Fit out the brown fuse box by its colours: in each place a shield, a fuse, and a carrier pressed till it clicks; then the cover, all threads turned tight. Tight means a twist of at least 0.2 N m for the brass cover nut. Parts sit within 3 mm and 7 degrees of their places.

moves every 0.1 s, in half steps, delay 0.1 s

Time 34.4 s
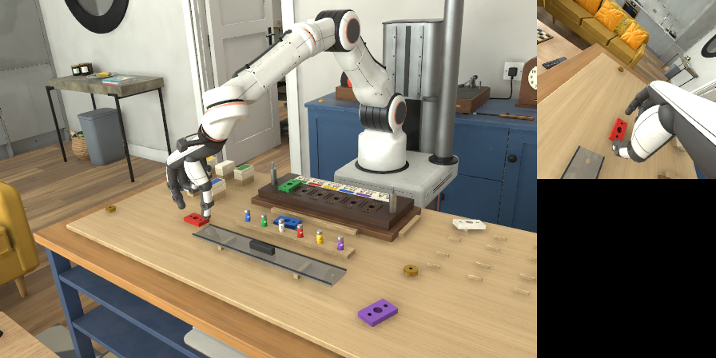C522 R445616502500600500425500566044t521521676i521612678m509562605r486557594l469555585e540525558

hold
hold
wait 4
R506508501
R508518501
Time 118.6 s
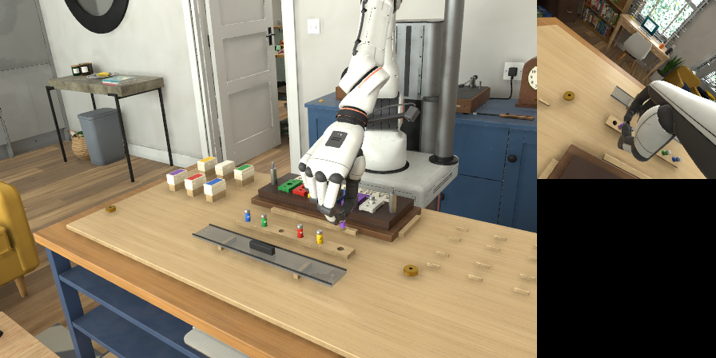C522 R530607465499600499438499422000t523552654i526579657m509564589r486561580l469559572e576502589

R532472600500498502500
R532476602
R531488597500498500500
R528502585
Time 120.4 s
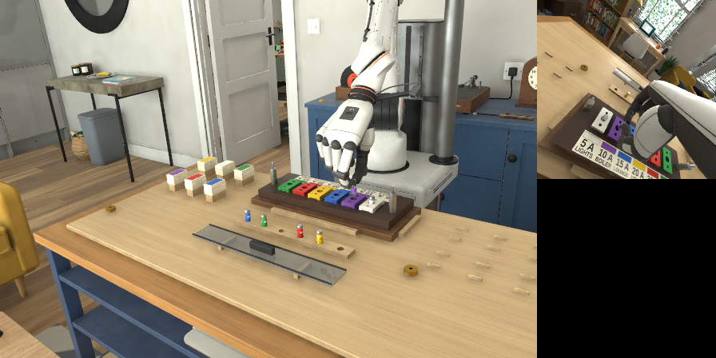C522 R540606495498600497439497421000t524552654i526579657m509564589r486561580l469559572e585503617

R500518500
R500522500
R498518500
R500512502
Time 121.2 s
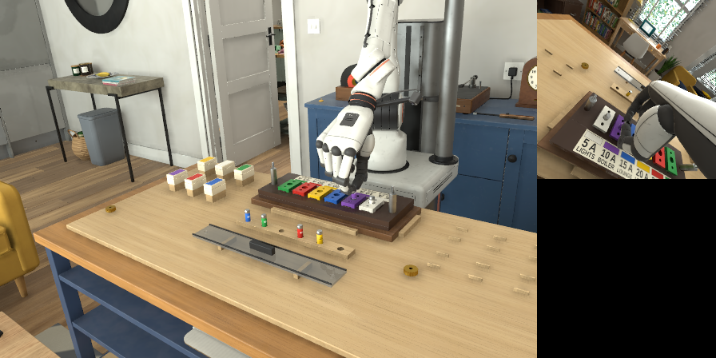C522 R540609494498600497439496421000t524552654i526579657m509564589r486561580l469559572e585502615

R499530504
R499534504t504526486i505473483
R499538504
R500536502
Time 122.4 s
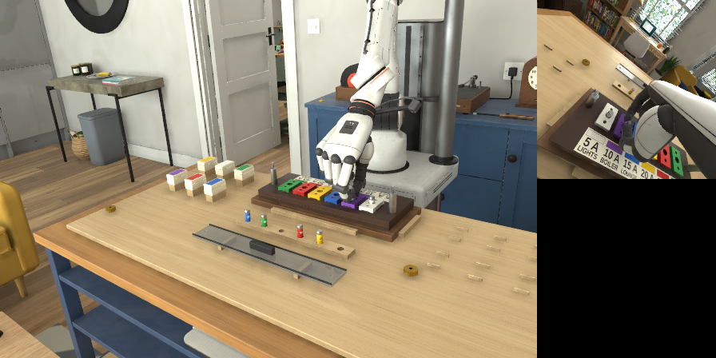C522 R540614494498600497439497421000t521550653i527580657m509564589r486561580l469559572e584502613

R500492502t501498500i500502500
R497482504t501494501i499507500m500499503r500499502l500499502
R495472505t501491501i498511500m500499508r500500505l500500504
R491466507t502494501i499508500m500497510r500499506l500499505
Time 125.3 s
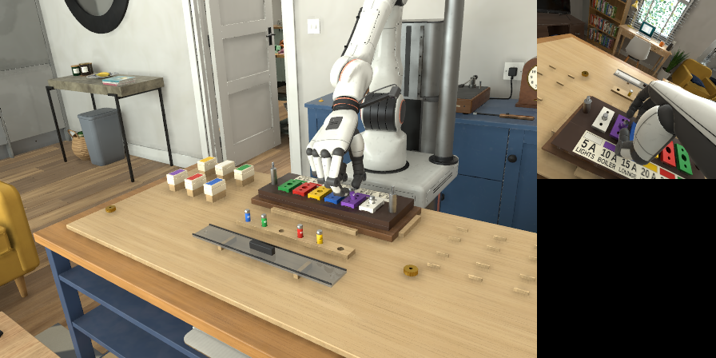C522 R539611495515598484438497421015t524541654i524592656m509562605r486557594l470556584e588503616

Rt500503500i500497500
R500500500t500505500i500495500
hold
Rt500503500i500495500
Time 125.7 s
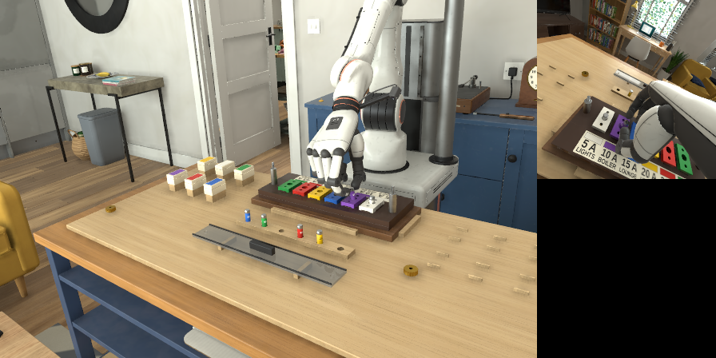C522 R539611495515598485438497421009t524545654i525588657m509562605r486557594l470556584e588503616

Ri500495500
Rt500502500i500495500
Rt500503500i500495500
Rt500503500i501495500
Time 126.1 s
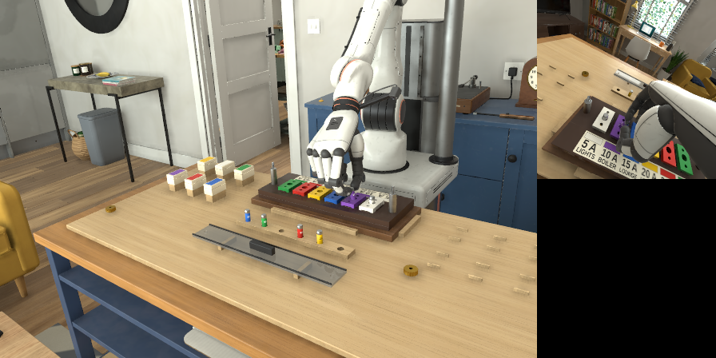C522 R539611495514598484438497421003t524548655i525583657m509562605r486557594l470556584e588503616

Rt500504500i500499500
Rt500504500
Rt500500499i500498499
Rt501502498i501493497m500500498r500500498l500500498
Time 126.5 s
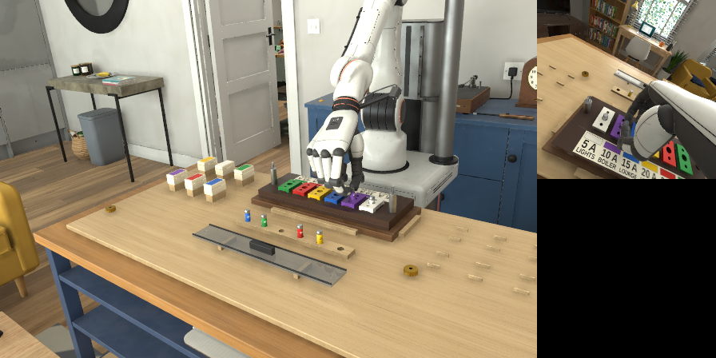C522 R539611495515598485438497421000t524551655i525582657m509562605r486557594l470556584e588503616

Rt501505497i502490496m500499495r500500496l501500496
Rt501508497i502491496r500500496l501501496
Rt501509496m500500495r500500496l501501496
Ri501492496m500500495r500500496l501501496
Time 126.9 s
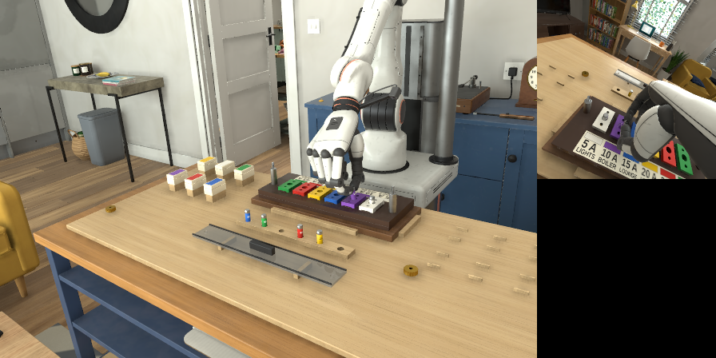C522 R539611495514598484438497421000t524551654i527579656m509562598r486557588l470557579e588503616

Rm500500496r500501496
Rm500500496r500501496l500501497
Rm500500496r499501496l500501497
Rm500500496r499501496l500501497
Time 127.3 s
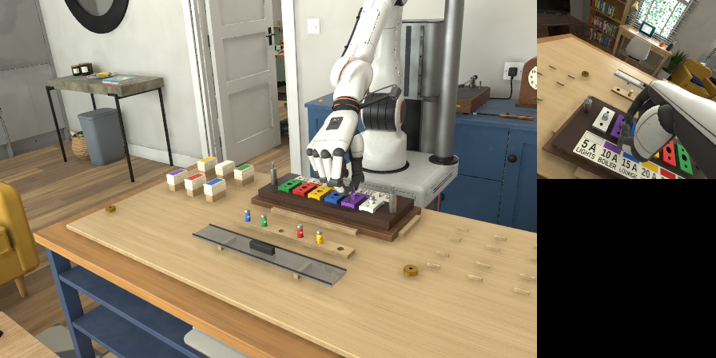C522 R539611495514598484438497421000t524551654i526579656m509562593r486558584l470558575e588503616

R502500500504500503500m500501497l500501497
R504498501507500509500m500502498r500502498
R504498499510500514500
R507498497514500518500m500501498r500502498l500501499
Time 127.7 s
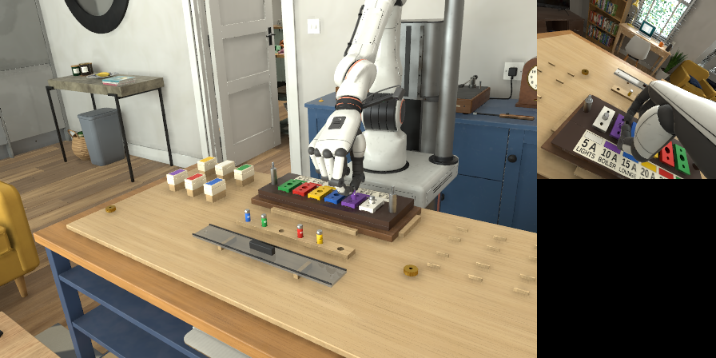C522 R539610495509599489438497421000t524551654i526579656m509563590r486559581l469559573e587503616

R507498497514500518500
R504496499510500514500
R502498498507500509500
hold
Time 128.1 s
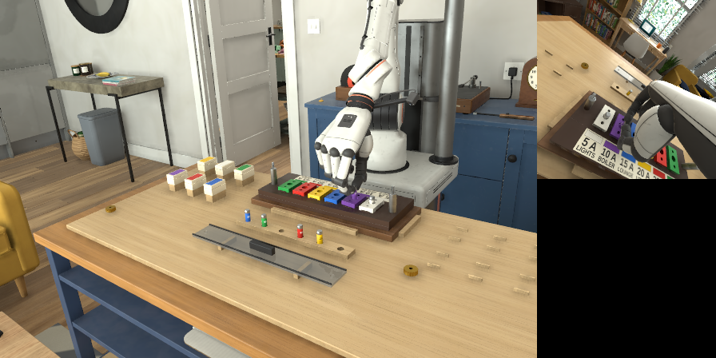C522 R540610495499600497439497421000t524551654i526579656m510564589r486560579l469560572e585502615

hold
hold
R500508502t502511496i502490495m500500501r499501500l501499501
R500516502t504519491i504482490m500500502r499500501l501499502
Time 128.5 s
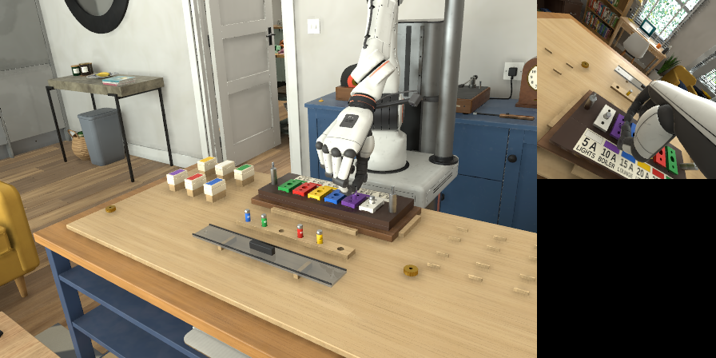C522 R540610495498600497439496421000t524551654i526579656m510564589r486561579l469560572e585502615

R500522502t505526486i505476485
R500528502l501500500
R499536504i505476485m500500499r500501499l500500499
R499538504
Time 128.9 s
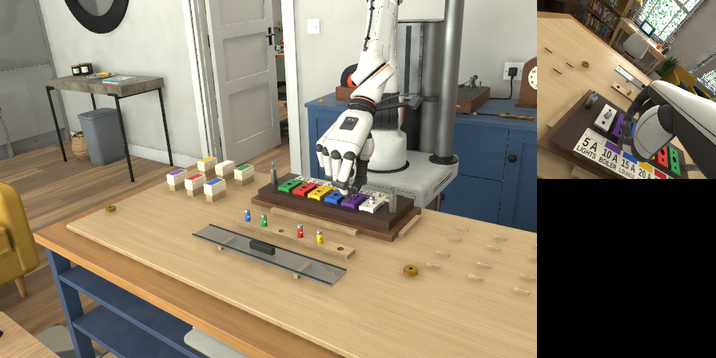C522 R540613494498600496439496421000t524551653i526579655m510564590r485560581l469559573e584502613

R501528504
R501522504
hold
hold
R502512502t502513494i502487493
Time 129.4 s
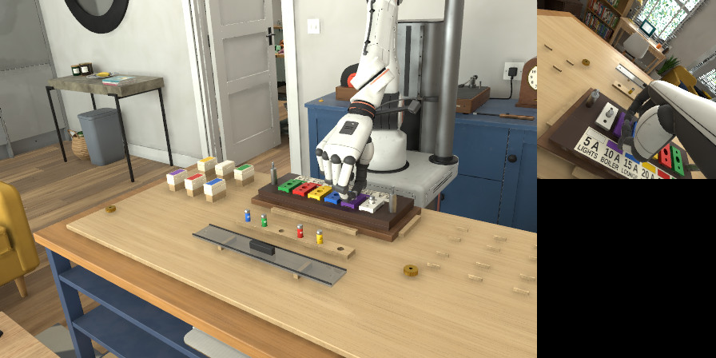C522 R540614494498600496439496421000t523551653i527579655m510564589r485561580l469559572e584502613

R502504500t501500500i500499500
R502502500t500499500i500501500
R502500502t500498500i500502500
R500498502t501498500i500502500
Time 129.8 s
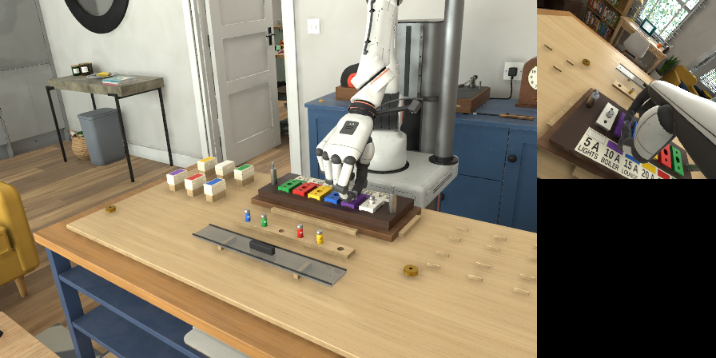C522 R540614494498600497439497421001t523549653i526580655m510564589r485561580l469559572e584502613

R500492502t501498500i500502500
R498482502t501492500i499511500m500499506r500499502l501498504
R495472503t501493501i499510501m500498510r501495505
R491466509t501496501m499498510r500497508l501497505
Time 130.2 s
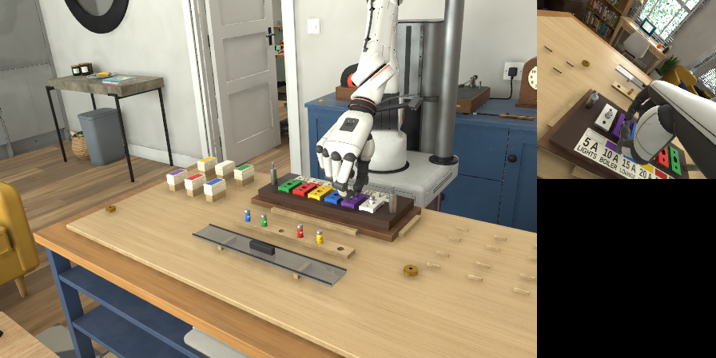C522 R539610495498600497439497421013t524542654i525591656m510562597r486557584l469557576e585502615

R488464510m499500508r500499505l501499507
R493478507t500500501i499500500m500500506r500500503
Rr500500503l501500505
Rr500500503
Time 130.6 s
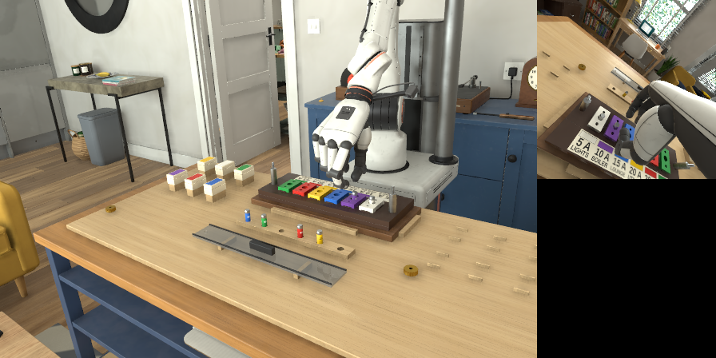C522 R538606496498600497439497421013t524541655i524591656m509561604r486557589l470556583e586503618

Rr500500503
R500498500t500503500i500497500m499501501r500500503l500500501
R505494495504500499500t500509500i501492500
R509490491507500497500t500503499i500498499
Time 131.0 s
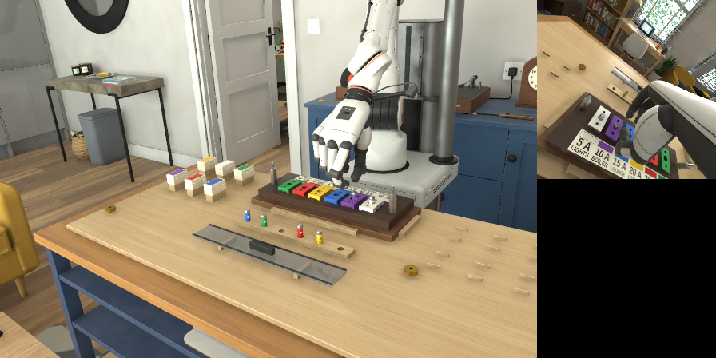C522 R539605495499600498439498421008t524545655i525588657m509562605r486557593l470555585e586503617

R507492493t501510495i502490495m500500497r500500498l501500497
Rt500501500i500496500m500500501r500500501l501500500
Rl500500501
Rt500499503i500498503
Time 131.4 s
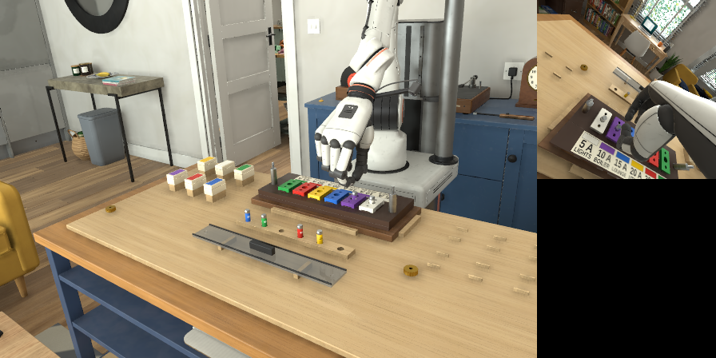C522 R540604495500600500439500421002t525549654i525583657m509561605r486557594l470555585e585503616

Rt500503501i501496501
Rt500504500i501495500
Rt499505500i500494500
Ri500494500
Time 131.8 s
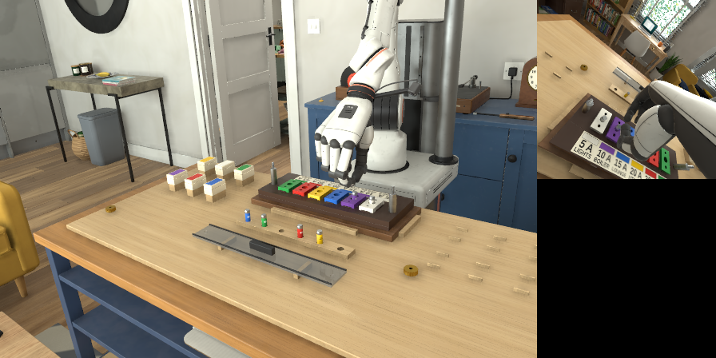C522 R540605495500600500439500421000t525553655i526578657m509561606r486557594l469555585e585503616

Rt500504500
R500500502t500504500
R500508502t501502499i501497498
R500516502t501509495i502490494m500500497r500500497l501500497
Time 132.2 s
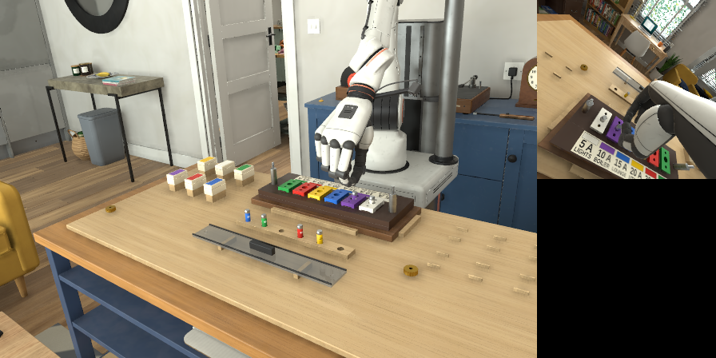C522 R540605495500600500439500421000t524557655i527575658m509561606r486557594l469555585e585502615

R500520500t501505497i502493496m500499495r500500496l502501496
R500522500t500501499i501498499r500500496
R500522502t500500499m500500495r500500496l501500496
R500522502m500500496r500500496l500500497
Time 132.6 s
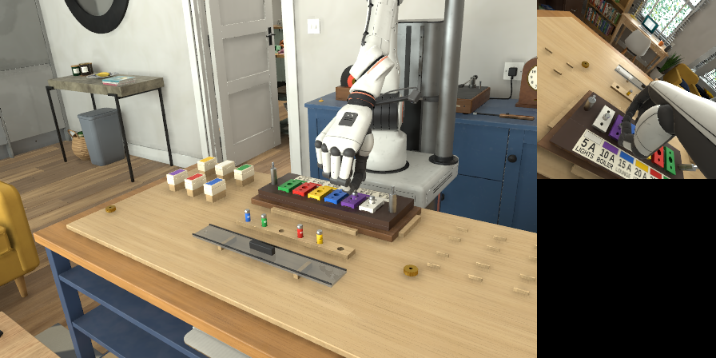C522 R540610494500600500439500421000t524556654i528574656m509561600r486557589l471556580e584502613

R500520502m500501497r499501497l500501497
R499524504t502511495i502491495r499502498l500501499
R499524504t503520490i503482489m500501498r499502498l500501499
R499522504502500498500t504526486i503477485m500501497r500501497l500501497
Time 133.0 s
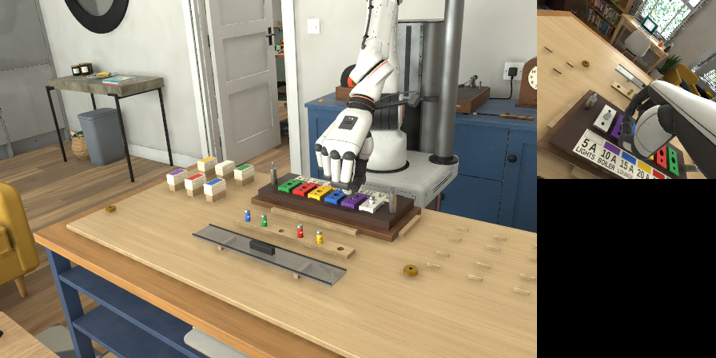C522 R540611494500600499439499421000t524558651i530572654m509562597r486558586l470557577e584502612

Rt504524488i502478486m500500496r500501496
Rm500500496r500501496l500501497
Rt506524488m500501496l500501498
R499510506r500502498l500501498
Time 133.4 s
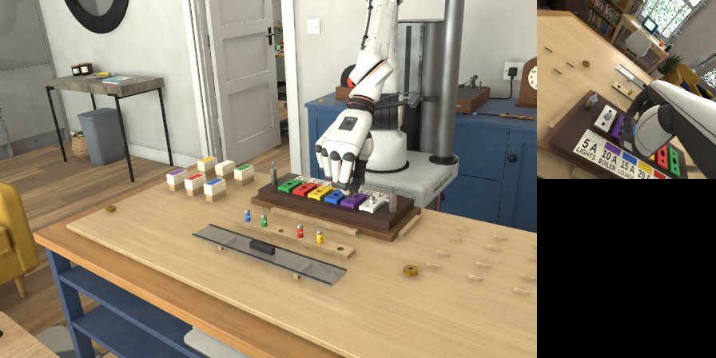C522 R540611494500600499439499421000t523559651i528572654m509563591r486559581l469559574e584502612

R499498508t506523488r500501499
R497484508t504514493i502487492m500500503r500500502l501499502
R493472507t502497500i499504499m500497506r500496505l502497507
R491470507t502485502i498517501m500497512r500498507l501498507
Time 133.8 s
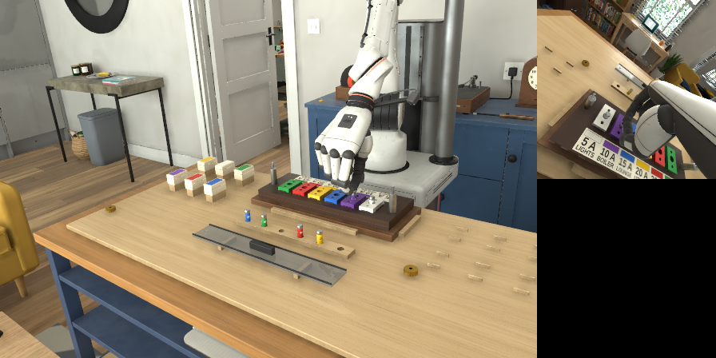C522 R539608495500600500439500421000t523558652i528573655m509562593r486559583l470558576e585502614

R491480509t501484503i497517502m500499511r500499505l500499504
R493490507m500501506r500500503l500499502
Rm500501503r500500503l500500502
Rt500499500m500501502r500500503l500500502
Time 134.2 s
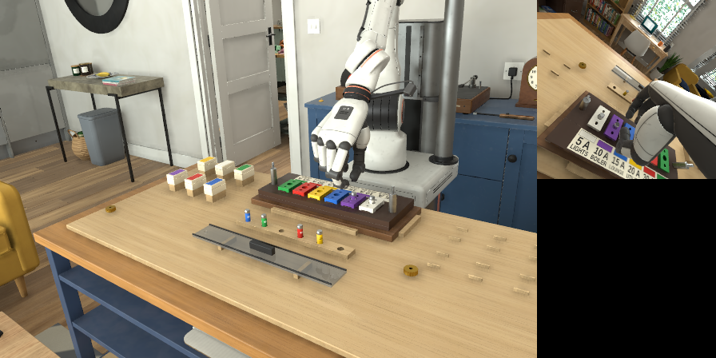C522 R538605496500600500439500421012t524542655i525590657m509561604r486557590l469556581e586503616

Rr500500503l500500502
R498500500t500499500i499501500r500500503l501500502
R485498490r500500503l501500502
R471496478l501499502
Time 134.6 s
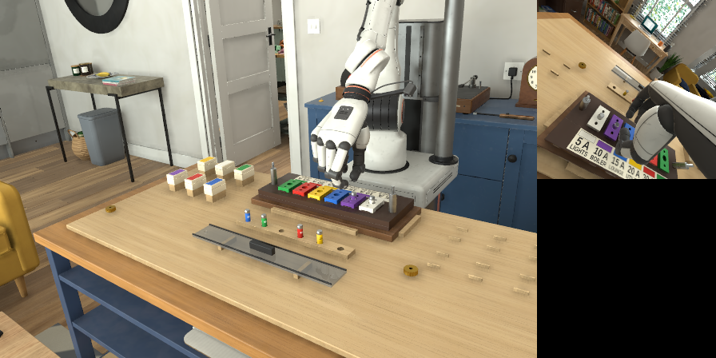C522 R537605495500600500439500421013t524542655i524591657m509562605r486557593l470556584e585502615

R451496461
R433500448500502500500
R422510440
R420520438
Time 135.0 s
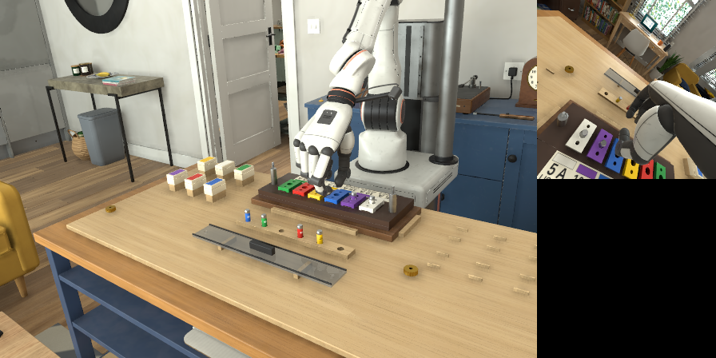C522 R523606484501600501438501421014t524542655i524592657m509562605r486557594l470555585e580501600

R425530443
R432534450
R452530465
R471520480
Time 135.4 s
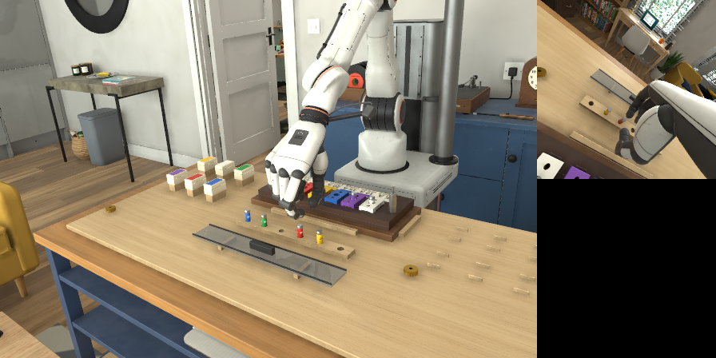C522 R509613473501600501438502421014t524542655i524592657m509562605r486557594l470555585e570504584

R487508492
hold
R500496502498502502500
hold
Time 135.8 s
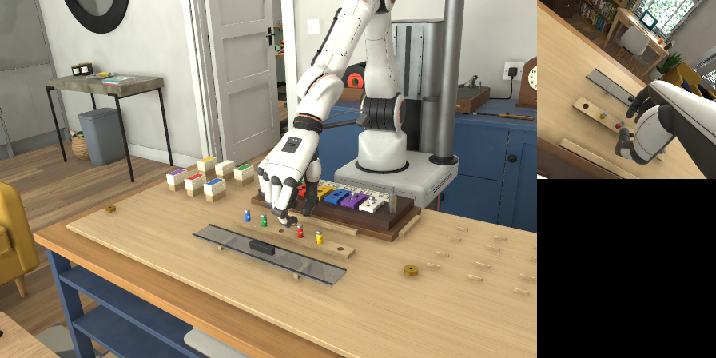C522 R507614472500600500438501422014t524542655i524592657m509562605r486557594l470555585e569504582

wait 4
R502498502
hold
hold
hold
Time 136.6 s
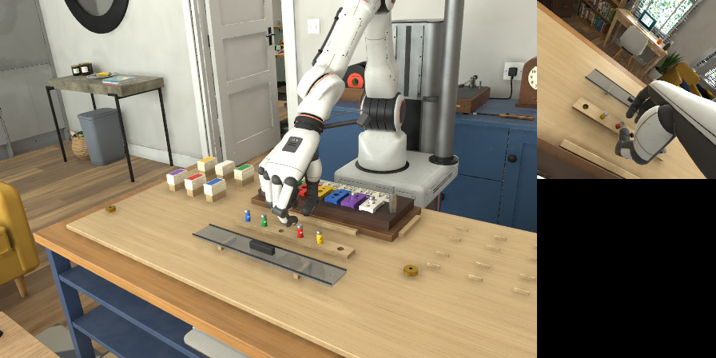C522 R508614472500600500438500422014t524542655i524592657m509562605r486557594l470555585e569504582

R498510498
R497522493
R499526496
R500522500
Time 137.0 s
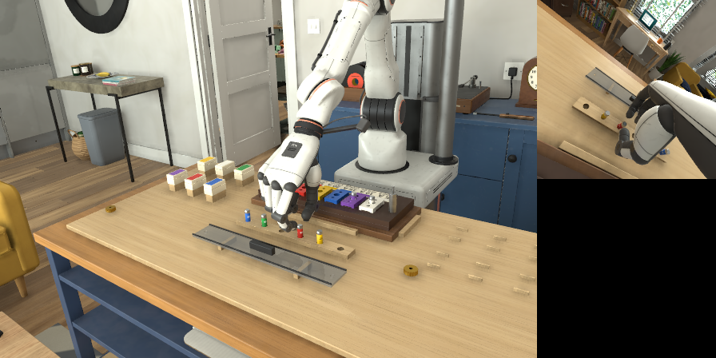C522 R507618471500600500438500422014t524542655i524592657m509562605r486557594l470555585e568505580

R502512502
hold
hold
Rt500503500i500497500
Rt501506500i501495500
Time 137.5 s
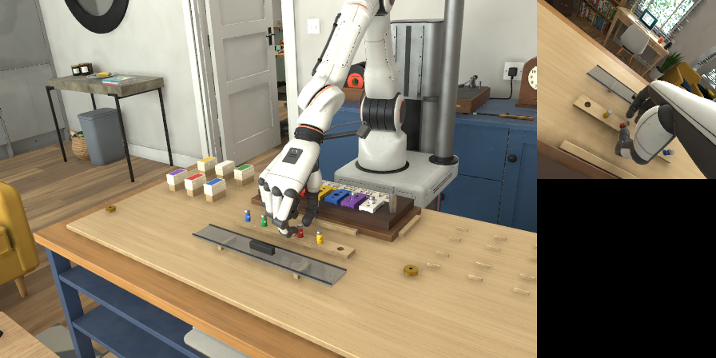C522 R507620471500600500438500422014t524542655i524592657m509562605r486557594l470555585e568505579

Ri501495500
Rt500503500i501495500
Ri500495500
Rt499502500i500495500
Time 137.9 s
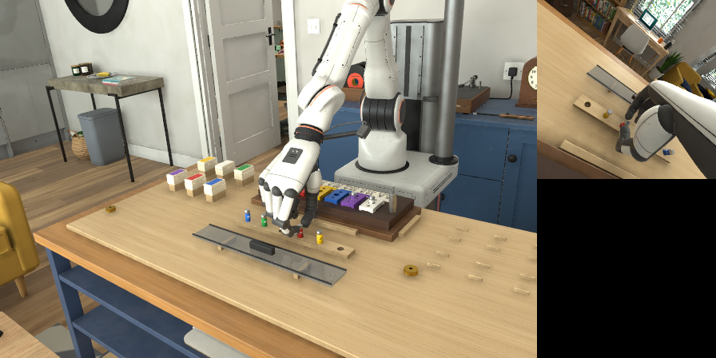C522 R507620471500600500438500422005t525547655i526585657m509562605r486557594l470555585e568505579

Rt500503500i501494500
Rt500504500i501494500
Rt500504500i500494500
Rt500502498i500497498m500500499r500500499l500500499
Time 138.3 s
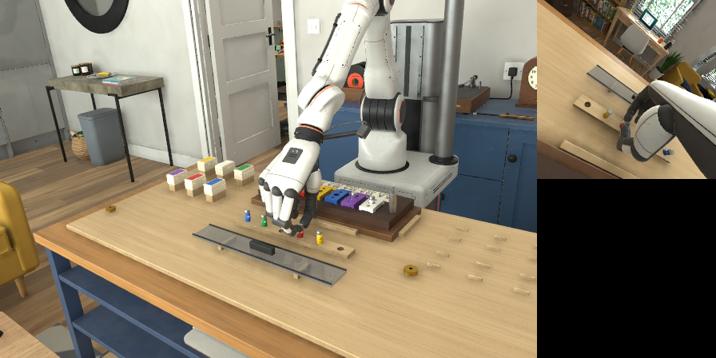C522 R507620471500600500438500422000t524550655i526580658m509562605r486557594l470555585e568505579

Rt501505496i501495495m500500496r500500496l500500496
Rt502509495i502492494m500499495l501500496
Rm500500495r500500496l501501496
Ri501492496m500500495r500500496l501501496
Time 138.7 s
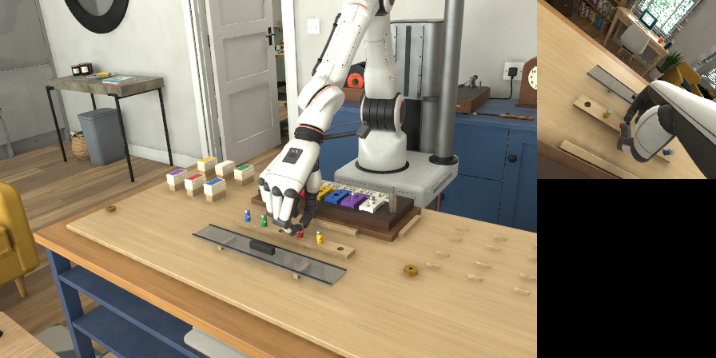C522 R507620471500600500438500422000t524550654i526579656m509561601r486557590l470555581e568505579

Rt501508497m500500496r500500496
Rm500500496r500501496l500501497
Rm500500496r499501496l500501497
Rt501511496i502489495m500500496r499501496l500501497
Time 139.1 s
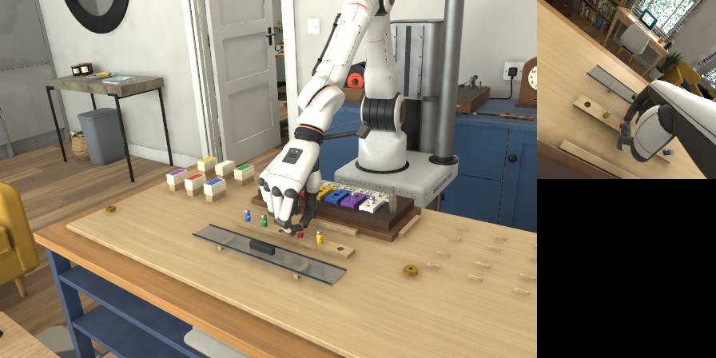C522 R507620471500600500438500422000t524551654i526579656m509562594r486558584l470557576e568505579

R499494504t503519491i504481489m500501497r499501497l500501498
R499488504t504525486i506475484m500502498r500502498l500501498
R500482502t504525486m500502498r500502498
R502478502t504525486i506473483m500501498r500502498l500501499
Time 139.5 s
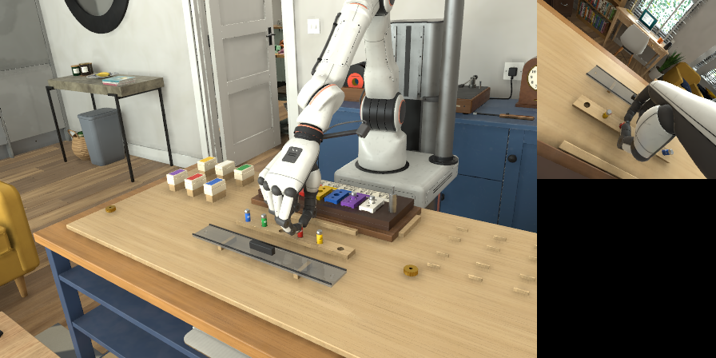C522 R507618471500600500438500422000t524552654i526579657m509563591r486559581l469558574e568505580

R502470502l500501499
R501464506t503522488i505477485m500500498r499502498l500501499
R502460527t503518491i504481488m500501497r499501497l500501498
R507456551t502514494i503485491m500501497r500501497l500501497
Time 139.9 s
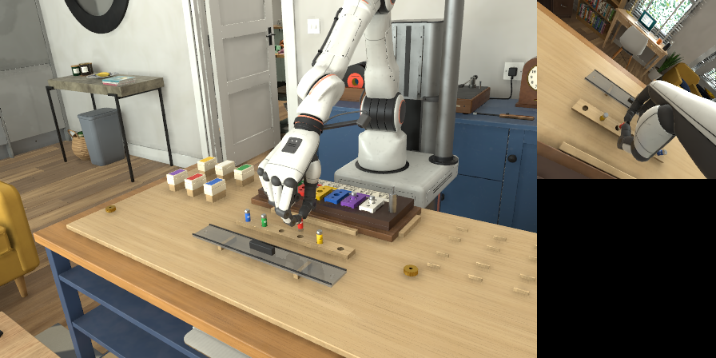C522 R507612472500600500438500422000t524552654i526579657m509564589r485561579l468560572e570504584

R510460574498498502500t502511495i503487492m500501499l500500499
R511468591t502514494i503484491m500500501r500501500
R512474597t502517492i503482489r500500501l501499501
R512476597500500500500t503520490i504479487l501499501
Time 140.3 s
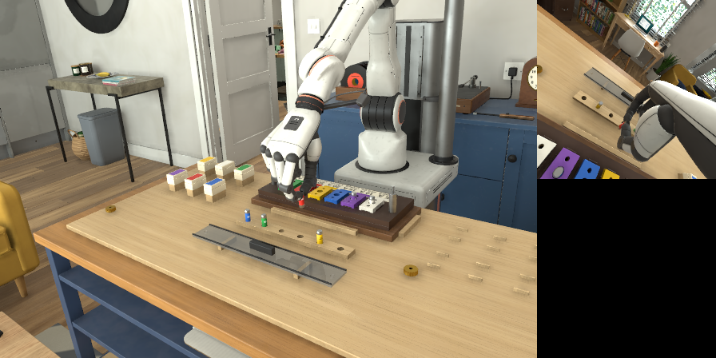C522 R509604488499600498438498421000t524552654i526579657m509565587r486562578l468560571e580501601

R512482597t504522488i504477485m500499501r500500501
R512488597t505525487i504475483l501500501
R510500586502498500500t505526486i506474482
R508510572
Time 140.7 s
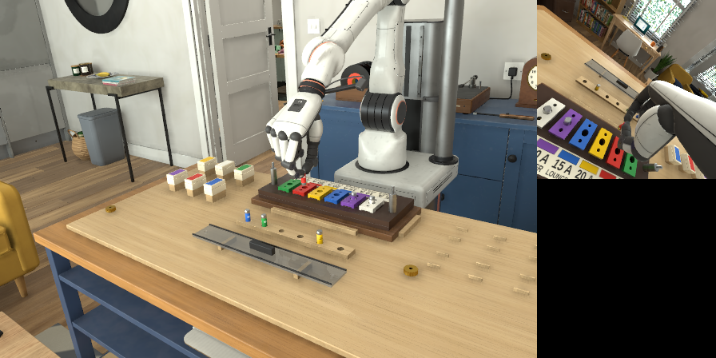C522 R512601509498600497438496421000t524552654i526579657m509564588r486561579l468560572e593503616

R504522543
R500526516502500498500
R498518502t505524487i506475483
Rt504520490i505479486m500501499r499501499l500500499
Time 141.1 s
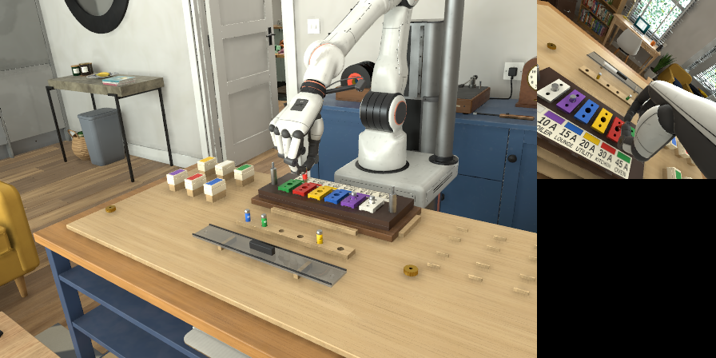C522 R513605516498600497439497421000t524552654i526579657m509564589r486561579l469560572e595504618

Rt503516492i504483489m500501497r499501497l500501498
Rt503512495i503486492m500501498r499501498
Rt503511495i503487492m499500500l501500500
Rm500500502r500500501l501499501
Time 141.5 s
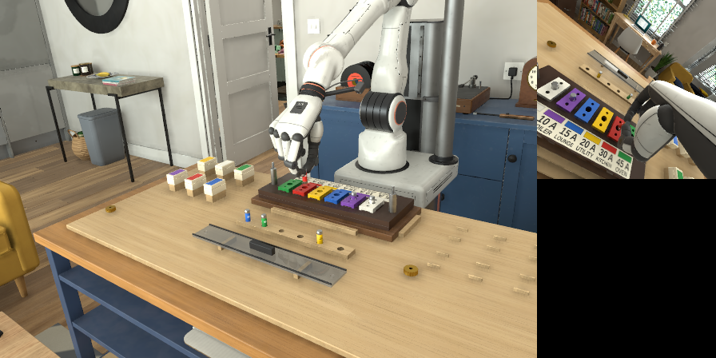C522 R513606516498600498439497421000t524552654i526579657m509565586r485562577l468561570e595504618

R500500500t502512495i502486492m500499502l501499502
R500502500t502513494r500499501
Rt502514494i503485491
hold
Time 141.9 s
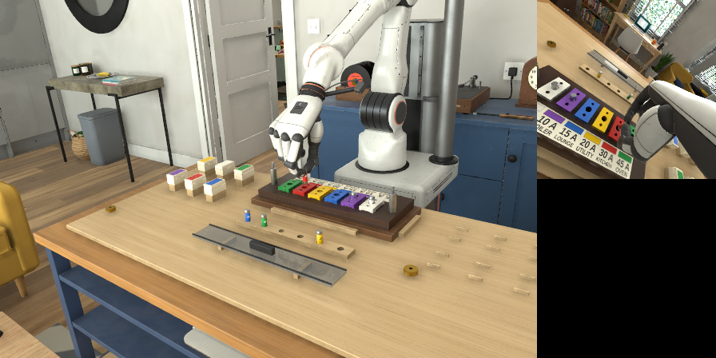C522 R513606516498600498439497421000t524551654i526579657m509564588r485561579l468560572e595504617

Rt502515494i503484491
Rt503515493i504484490
R498504500t503516493i504483490
R498512500t503516492i501482489
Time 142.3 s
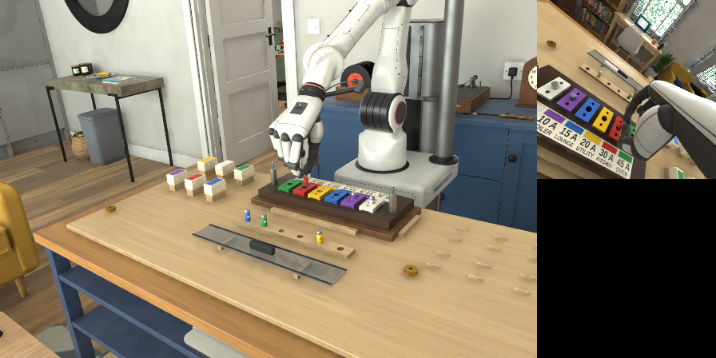C522 R513607516498600498439497421000t523552654i528579657m509564588r485561579l468560572e595504617

R498518500t504517492
R500520500i504482488
R500516500t504518491i504481488
Rt504520490i505480487
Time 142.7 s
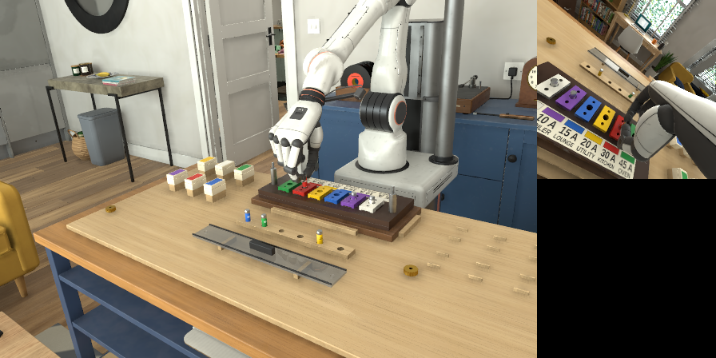C522 R513609516498600497439497421000t524551654i526578657m509564588r485561579l468560572e593503616

Rt504523489i505478485
Rt505525487i506476483
Rt505526486i506474482
R502510502
R502518502
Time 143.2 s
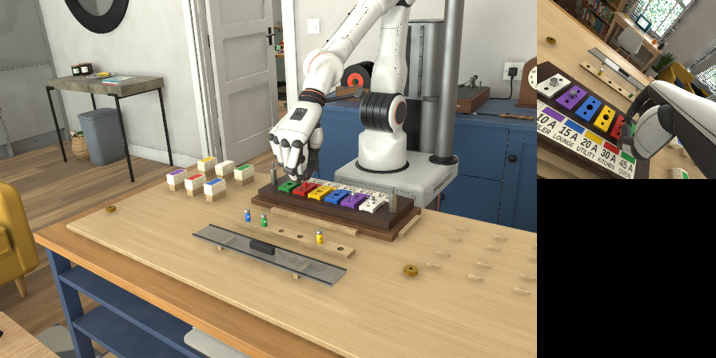C522 R513609516498600497439496421000t524551654i526578657m509564588r485561579l468560572e593503616

R502528502
R502534502
R502536502
R504538503t504527486i505475484
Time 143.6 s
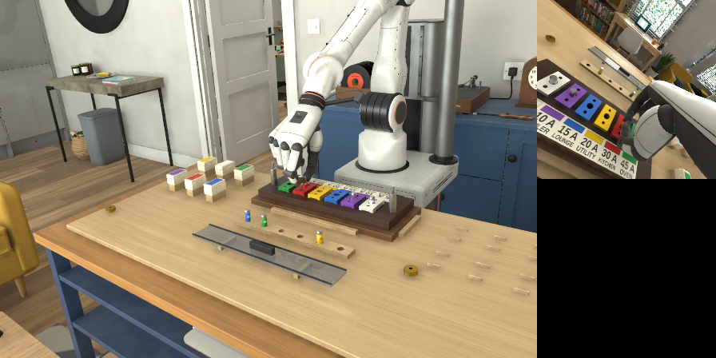C522 R512613516498600497439496421000t523551654i526578656m509564588r485561579l468560572e592503614

R504532501
R506524501
hold
hold
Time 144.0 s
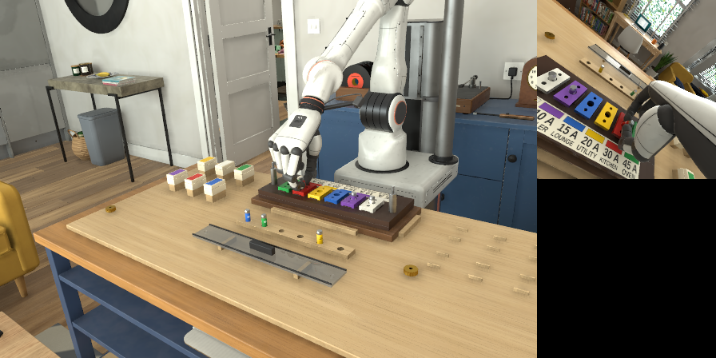C522 R512614516498600497439496421000t522552653i527578656m509564588r485561579l468560572e592503614

hold
R504512501t503514494i502486492
R502504500t501500500i500499500
R502502500t500499500i500501500
